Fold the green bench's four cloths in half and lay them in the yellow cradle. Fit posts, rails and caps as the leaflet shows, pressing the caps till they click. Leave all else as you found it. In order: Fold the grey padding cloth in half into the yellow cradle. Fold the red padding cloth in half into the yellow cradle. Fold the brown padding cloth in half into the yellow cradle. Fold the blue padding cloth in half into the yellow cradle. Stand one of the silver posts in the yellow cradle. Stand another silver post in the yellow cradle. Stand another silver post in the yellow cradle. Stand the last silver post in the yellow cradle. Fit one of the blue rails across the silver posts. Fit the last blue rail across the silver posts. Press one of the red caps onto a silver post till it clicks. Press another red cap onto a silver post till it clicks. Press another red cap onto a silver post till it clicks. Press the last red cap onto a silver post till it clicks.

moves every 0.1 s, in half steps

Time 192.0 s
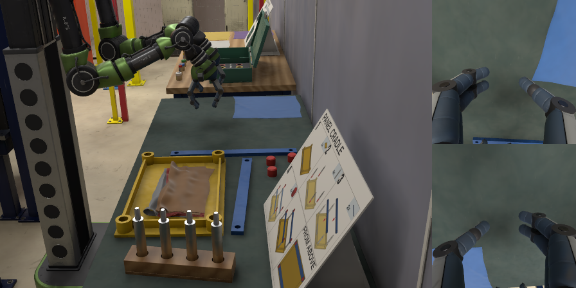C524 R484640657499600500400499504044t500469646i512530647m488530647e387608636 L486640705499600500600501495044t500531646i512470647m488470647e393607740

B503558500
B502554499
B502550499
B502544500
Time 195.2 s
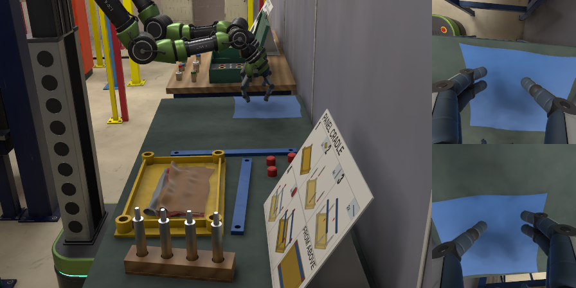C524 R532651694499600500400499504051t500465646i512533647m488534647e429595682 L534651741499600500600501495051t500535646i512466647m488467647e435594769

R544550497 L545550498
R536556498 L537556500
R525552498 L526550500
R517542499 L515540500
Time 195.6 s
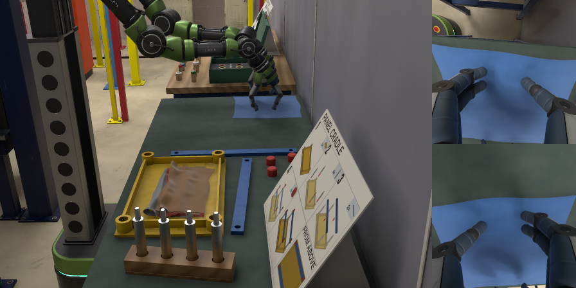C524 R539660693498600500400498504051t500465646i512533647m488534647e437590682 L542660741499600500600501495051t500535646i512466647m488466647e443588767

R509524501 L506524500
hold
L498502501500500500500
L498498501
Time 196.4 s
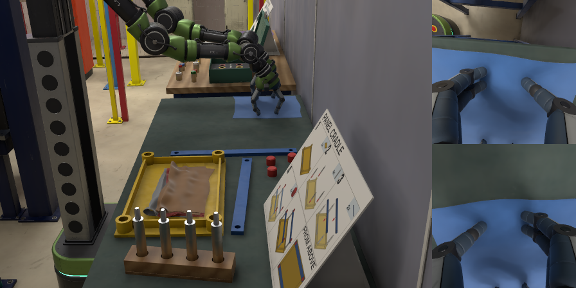C524 R541663693499600500400499504051t500465646i512533647m488534647e440588682 L543663741499600500600501495051t500535646i512466647m488466647e445586767

R498504501 L497504499
R496506500 L497506499
R497506499 L497506499
R496508500 L496506502
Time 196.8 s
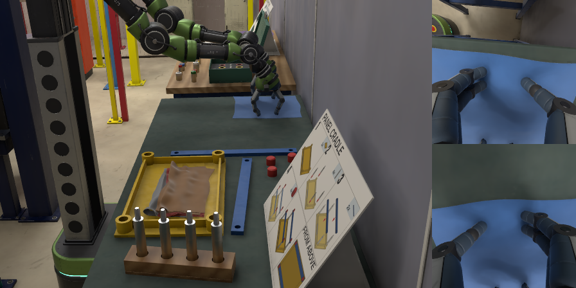C524 R541664693499600500400499504051t500465646i512533647m488534647e440588682 L543664741499600500600501495051t500534646i512466647m488466647e445586767

Ri500501500
hold
Rm500500499
R497506499
Rt500503499i500498499m500497499 L496506500t500497500i500503500m500502500
Rt500507498i500494499m500494499 Lt500492499i500506499m500506499
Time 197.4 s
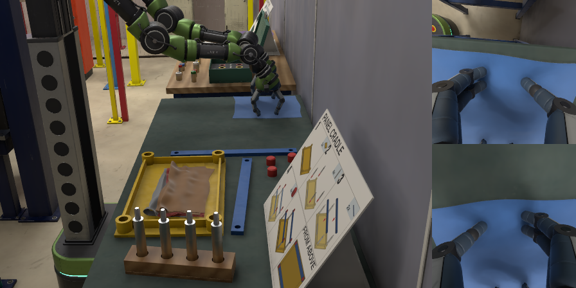C524 R541664693500600500400500504050t500466645i512534646m488533646e440587682 L543664741499600500600501496051t500534645i512466647m488466647e446586767

R496506500t500512498i500490499m500491499 Lt500487497i500510498m500510498
Rt500513498i500489499m500491499 Li500510498m500510498
Rt500516496i500484497m500488498 Lt500486497i500511498m500511498
Rt500509498i500485498m500492499 Lt500494499i500508499m500507499
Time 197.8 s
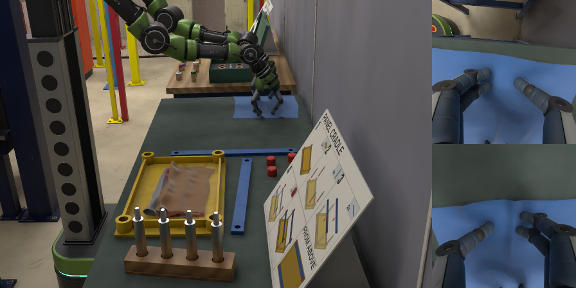C524 R540664693499600500400499504030t500480643i512530646m488523645e440587682 L543665741499600500600501495029t500521643i512474645m488476645e446586766

Rt500492503i500498501m500505502 Lt500498500i500506500m500504500
Rm500509502 Lt500510503i500496502m500493502
R498500501500500500500t500489503i500505502m500510502 L498500501i500495502
Rt500492502i500505502m500508502 Li500495502
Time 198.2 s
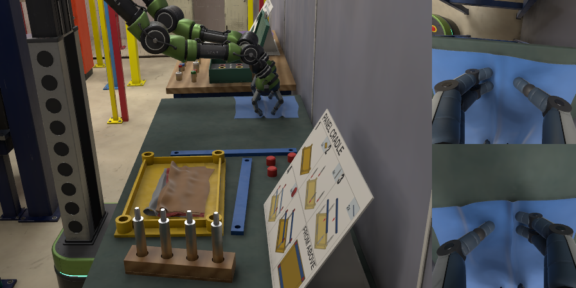C524 R541664693499600500400499504032t500477644i512525646m488526646e440587682 L543664741499600500600501495032t500524644i512475646m488475646e446586766

Rt500492502 Lt500506502i500495502m500496501
Rt500492501i500505501 Lt500506502m500497501
Rt500493501 Lt500506501i500495501m500497500
Lt500505501m500497501
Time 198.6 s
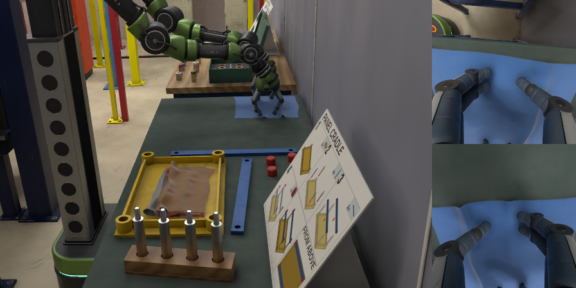C524 R541664694499600500400499504041t500470645i512528647m488529647e440587683 L543664741499600500600501495038t500528645i512474647m488472646e446586767

Rt500495501 Lt500505501i500495501
Lt500505501i500494501
R496508500m500502500 L496506502m500499500
L498508501
Rt500497500
R497510499m500501500 Lt500505501
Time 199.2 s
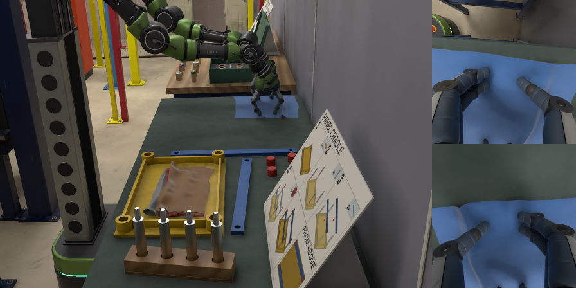C524 R541664694499600500400499504041t500470645i512528647m488529647e440587683 L543664741499600500600501495039t500528645i512472647m488472647e446586766

L496510502t500506501
hold
Rt500498501 Li500496501
Ri500502500
Rm500500501 Lt500504501i500497501m500500501
Ri500501500 Lt500497499i500502499m500503499
R496508500 Lt500487497i500510498m500510498
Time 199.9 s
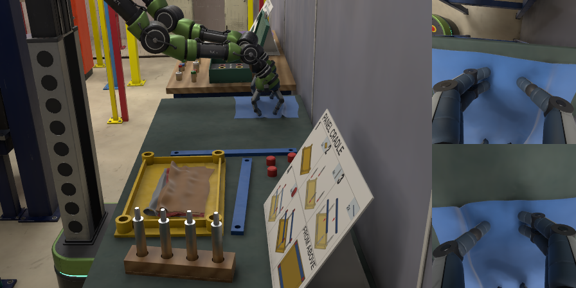C524 R541664694499600500400499504041t500471645i512529646m488529647e441587683 L543664741499600500600501495039t500528645i512472646m488472647e446586766

Rt500498501m500499500 L496508502t500479493i500516496m500516496
L498508501t500479492i500517495m500517495
Ri500499500m500499500 Lt500488496i500515497m500513497
R496510500m500498500 L500506500t500516506i500493503m500491503
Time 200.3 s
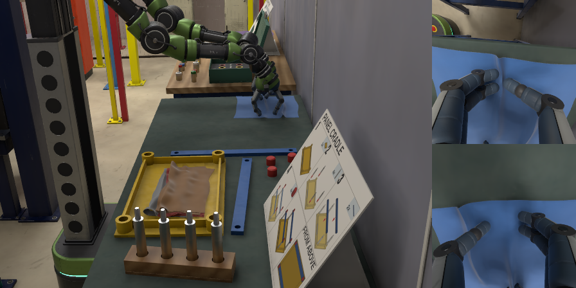C524 R541664694499600500400499504041t500471645i512529647m488529647e440587683 L543665741499600500600501495003t500507638i512485643m488487642e446585766

R498500501500500500500t500498501 L498500501500500500500i500488505
Li500485505m500487504
R500500500i500499500m500497500 Lt500510502i500486504m500490503
Rm500499500 Lt500507502i500487503m500492502
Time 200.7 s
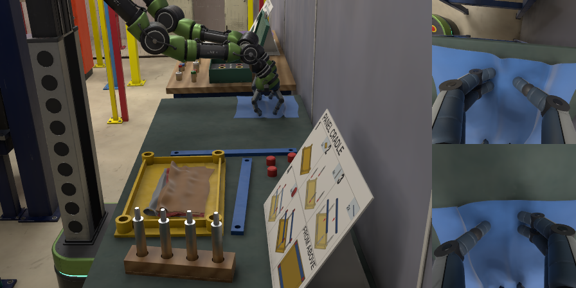C524 R541664694500600500400500504039t500471646i512528647m488528647e440588682 L543664741499600500600501495027t500523645i512479646m488477646e446585766

Lt500506501i500488502
Rm500501500 L492506501t500506501i500488502m500493501
Lt500506501i500489502m500494501
hold
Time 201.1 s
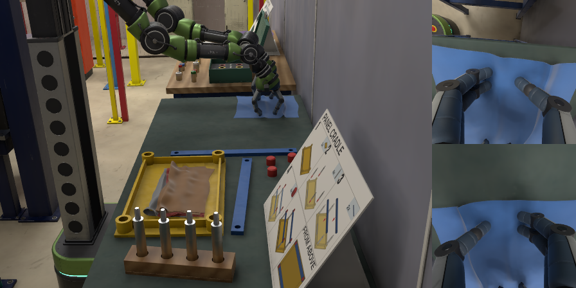C524 R541664694500600500400500504039t500471646i512528646m488528647e440588682 L543664740499600500600501495034t500525645i512474647m488474647e446585766

R498498501 L494504502t500505501
R498494501 L494502502m500497501
R498490501501500502500 L494496502t500505501m500498501
R498486501t500499500 L496492502i500493501m500499501
R498486501499500503500t500501499 L496490502501500502500i500496501m500501500
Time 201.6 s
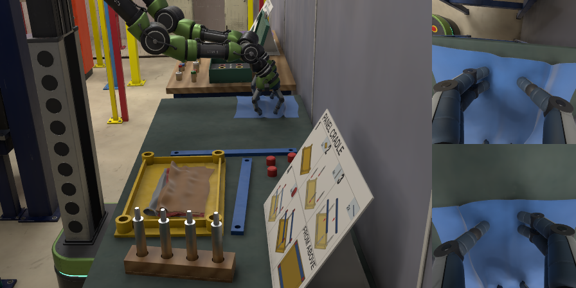C524 R541663694499600500400499504041t500469646i512528646m488528647e440588682 L543664741498600500600502495042t500529646i512468648m488471648e446586767

R498488501499500503500t500499499i500503500m500503500 L498488501t500505500i500495499m500498499
R498492501 L502490499t500503500i500500499
R499494498t500498500 L503494501501500502500t500502499i500502498
R499496498501500502500 L504498500t500500499i500503499
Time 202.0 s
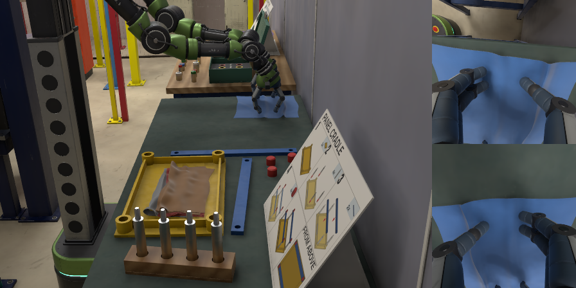C524 R541662694498600500400498504045t500468646i512530647m488530647e441587683 L543662741498600500600502495048t500533646i512467647m488470647e446585766

R500498500
L502498499
R498500501 L500500500
R498502501 L498502501
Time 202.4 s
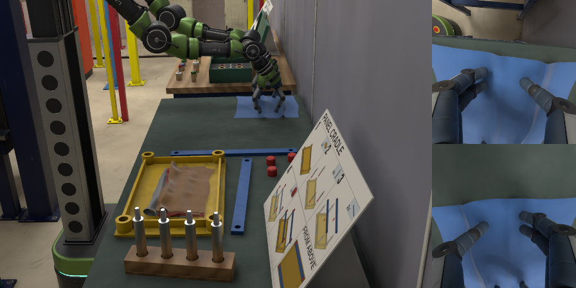C524 R542662694497600500400497504045t500468646i512531647m488531647e441587683 L544663741497600501600503495047t500533645i512468647m488469647e448584766

R497504499 L498504501
R497504499
R497504499 L498502501
L496502502
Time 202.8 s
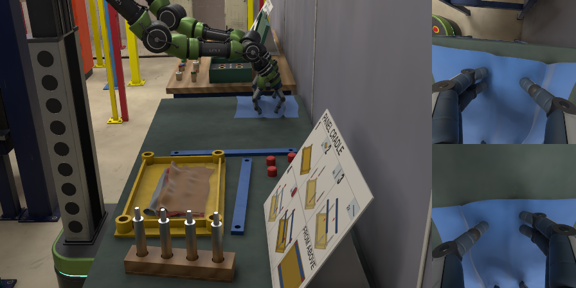C524 R542663694497600500400497504045t500468646i512531647m488531647e442586683 L544663741497600501600503495047t500533645i512468647m488469647e448584766

hold
hold
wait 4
L496496500
hold
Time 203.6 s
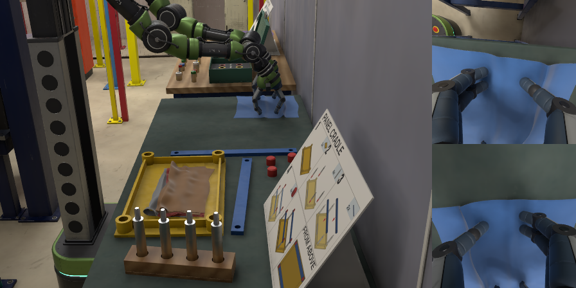C524 R542663693497600500400497504045t500468646i512531647m488531647e442586683 L544664741497600501600503495047t500533645i512468647m488469647e448584766

hold
L496498500
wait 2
L498500501
R496502502 L501502502
R496504502 L503504501
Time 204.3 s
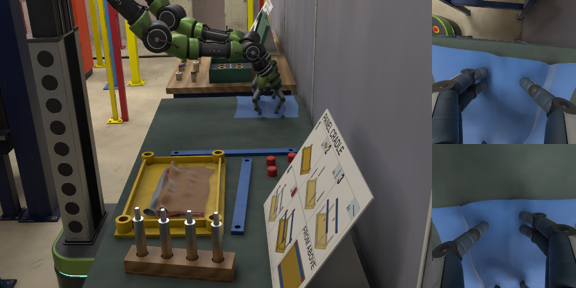C524 R542663694497600500400497504045t500468646i512531647m488531647e442586683 L544664741497600501600503495046t500532645i512468647m488469647e448584766

R496508502 L500506500
R498508501 L498508501t500501501
R497508499 L498506501
R497510499
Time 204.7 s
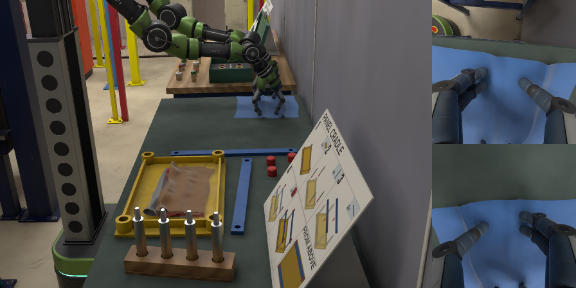C524 R541664694497600500400497504045t500469645i512531647m488531647e442586683 L545664740498600501600502495044t500530645i512468647m488469647e449583766

L496506502499500503500t500503501
R497508499
R496506500t500498500 Lt500504501
hold
Rt500497501 L496504502t500505501
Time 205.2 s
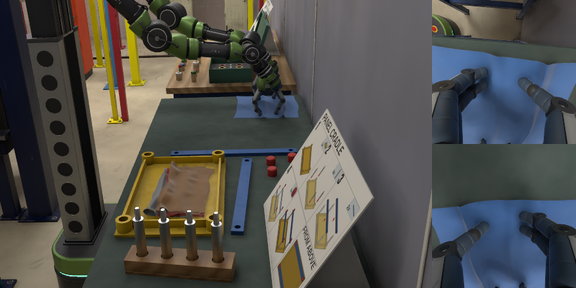C524 R542664694498600500400498504044t500469645i512531647m488531647e442586683 L545664740498600500600502495044t500530645i512468647m488469647e449583766

R496506500t500502500i500498499m500497499 Lt500499500i500502499m500503499
Rt500512498i500490498m500490498 Lt500489497i500510498m500510498
R496508500t500521494i500483496m500483496 Lt500479494i500516496m500516496
Rt500524492i500482495m500482495 L496504500t500500501i500500501m500500501
Rt500522492i500484496m500483495 Lt500494500i500505500m500506500
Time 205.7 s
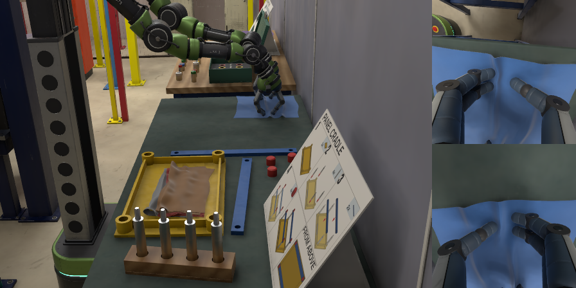C524 R542665694497600500400497504014t500486640i512516643m488517643e442586683 L545665741497600500600503495022t500517642i512479644m488477645e449583766

Rt500511497i500490498m500489498 L496502500t500489497i500511498m500513498
R498500501t500500502i500497501m500497501 Lm500513497
R498502501t500495505i500501503m500501503 Lt500492498i500508499m500510498
R498506501t500494505i500502503m500503503 Lt500500502i500501501m500505500
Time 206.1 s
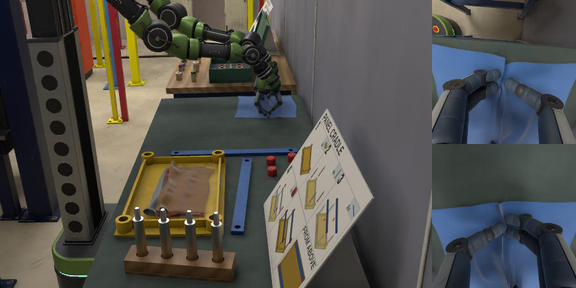C524 R541665694497600500400497504000t500493640i512510643m488509643e443586683 L544665740496600500600504495004t500508640i512487643m488487643e449583766

R497508499t500494504i500503503 L500502500t500504503i500499502m500500502
Rm500503502 Lt500504503i500498502
R497508499t500495503 Lt500504502
Ri500504502m500504502 L498506501m500498501
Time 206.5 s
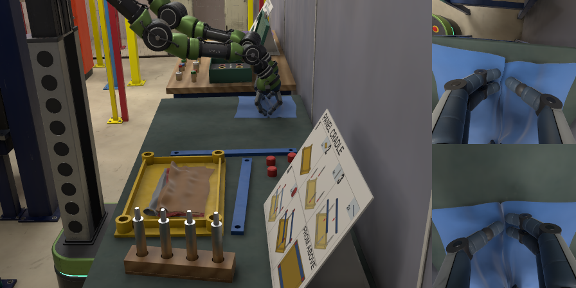C524 R542665694497600500400497504002t500491642i512510644m488510644e443585683 L544665740497600500600503495007t500511643i512487645m488487645e450582765

R497506499t500494503 Lt500504502i500498501
Ri500504502m500504502 Lm500498501
Rt500492503i500506502m500506502 Lt500506502i500497501m500496501
R496506500t500489503i500508502m500508502 Lt500509503i500495502m500494502
Rt500489503i500509502m500509502 Lt500510503i500494502m500494502
Rt500488503i500509502m500509502 Lt500511503i500494502m500494502
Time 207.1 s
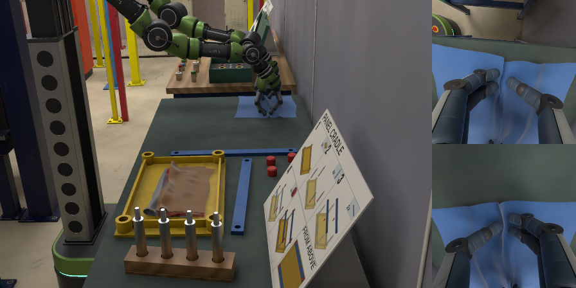C524 R542665694497600500400497504009t500488643i512514645m488514645e443585683 L545664740497600500600503495010t500513643i512485645m488485645e450582765

Rt500488503i500508502m500509502 Lt500511503i500493502m500493502
Rt500487503i500507502m500508502 L496506502t500512503m500493502
Rt500487503i500506502m500507502 Lt500512503i500493502m500493502
R497508499t500497501i500501500m500501500 Lt500503501i500499500m500499500
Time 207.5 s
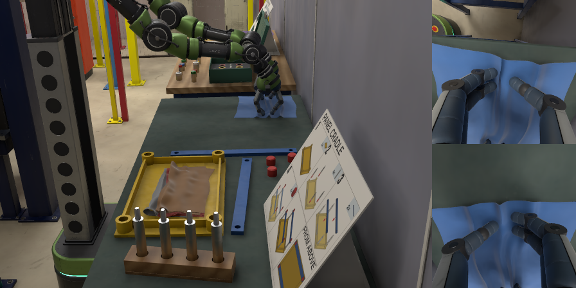C524 R542664694497600500400497504019t500483644i512519646m488519646e443585683 L545664740497600500600503495019t500517644i512481646m488482646e450582765

R497506499t500509498i500493498m500492498 Lt500492498i500508498m500508498
Rt500518493i500485495m500485495 Lt500483493i500515495m500515495
R496506500t500522490i500482493m500482493 L496506502t500478490i500519493m500519493
Rt500517491i500485494m500485494 Li500516494m500518493
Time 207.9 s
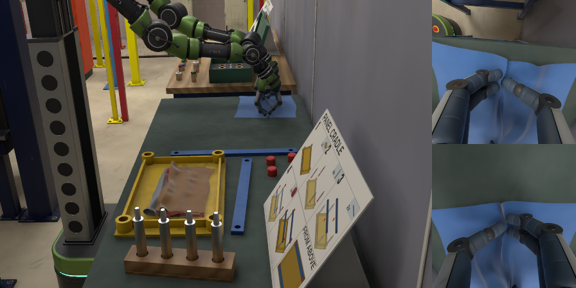C524 R541665694497600500400497504000t500495640i512509643m488509643e443585683 L544665740496600500600504495000t500504639i512491643m488489644e450582766

R498502501t500512494 Lt500489495i500511496m500514495
Li500511496m500513495
R497504499m500488496 L496502502
Ri500489496 Lt500492497m500512496
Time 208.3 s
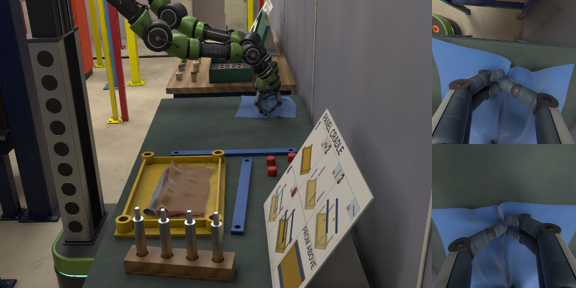C524 R541665694497600500400497504000t500496640i512509643m488509643e443585683 L544665740497600500600503495000t500502639i512493643m488491644e450582766

R497506499 Lt500493497i500509496m500511496
L499506503t500493498i500508497m500510497
Rt500512495 Lt500495499i500507498m500509497
Rt500513494i500489496 Lt500490495i500511495m500513494
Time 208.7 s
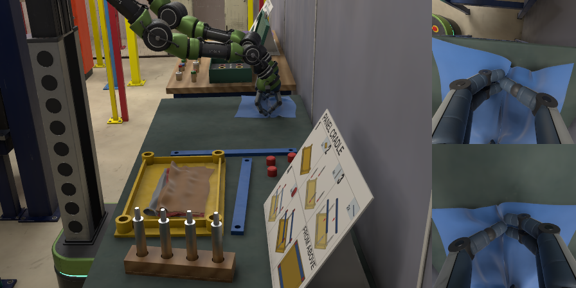C524 R541665694497600501400497504000t500495640i512508643m488509643e443585683 L545665740497600500600503495000t500502640i512493644m488491645e450582765

Rm500487495 L496508502t500488493i500513494m500515493
Rt500513493i500488495
Ri500487495 L496506502t500488494i500513494
R497506499
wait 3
R496500502 L497500503
R496492502t500514493 L496494502
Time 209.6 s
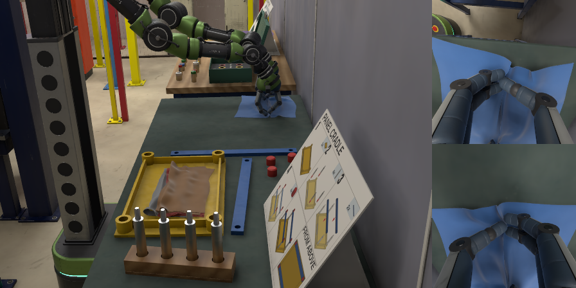C524 R541665694497600500400497504000t500496641i512508644m488508644e443585683 L545665740497600500600503495000t500502640i512493644m488492644e450582765

R498482501 L496484502i500514494
R497470499m500487494 L496472502501498497500m500515494
R496460500499500498500i500487494m500486494 L496460502t500488493
R496456500t500514492 L494456500t500487493m500515493
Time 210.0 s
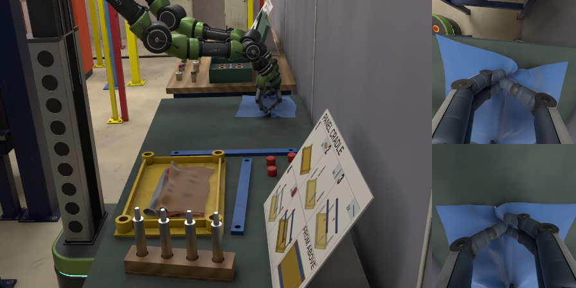C524 R542661694497600500400497504000t500496641i512508644m488508644e441587683 L545661740497600500600503496000t500502640i512494645m488493645e447584766

R496454502 L494454500i500514493
R498454501499500498500t500515492i500486494 L496454500499500498500
R496456502 L496454502
R496454502 L494454502
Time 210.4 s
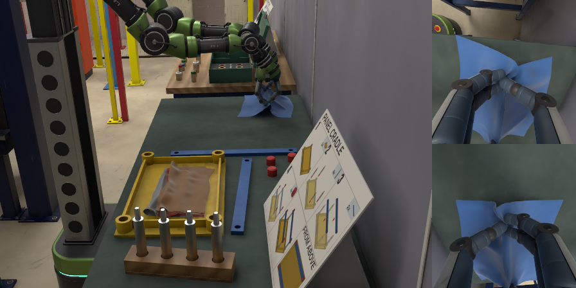C524 R541655694498600500400498504000t500496641i512508644m488507644e439588682 L544655740498600500600502496000t500502640i512494645m488493645e445587767

R494452502 L493450503
R492450501499500498500 L491450504499500498500
R490450502 L488450503
R490450502 L488452503
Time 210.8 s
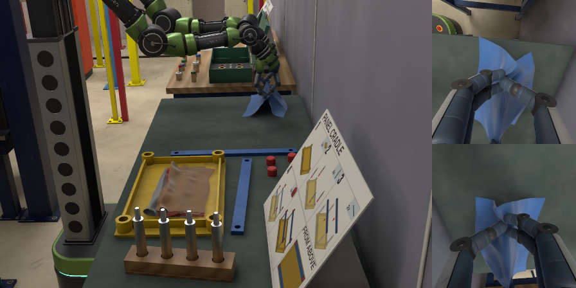C524 R541647694499600500400499504000t500496641i512508644m488507644e437590682 L543647740499600500600501496000t500502640i512494645m488493645e443588767

R488452503 L488452503502500499500
R488456503 L486456504
R486460504 L484460504
R486462504 L484464504
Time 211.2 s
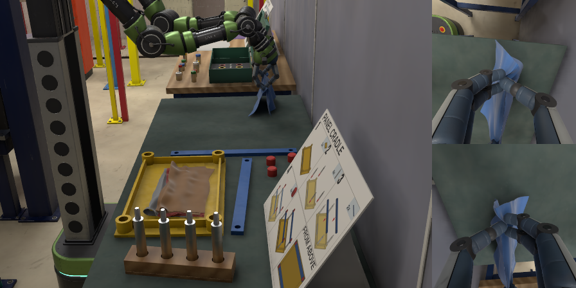C524 R539639695499600500400499504000t500496641i512508644m488507644e436591683 L542639741500600500600500496000t500502640i512494645m488493645e441590768

R486466502 L484468504
R484470503 L483470505
R482472503 L480472504
R479472502 L478472505
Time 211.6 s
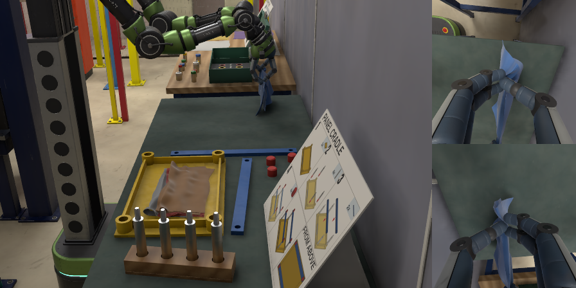C524 R537633695499600500400499504000t500496641i512508644m488507644e435591683 L539633742500600500600500496000t500502640i512494645m488493645e439591768

R476474504 L476474504
R473474503 L474474505
R471474504 L471474504
R469474504 L467474505
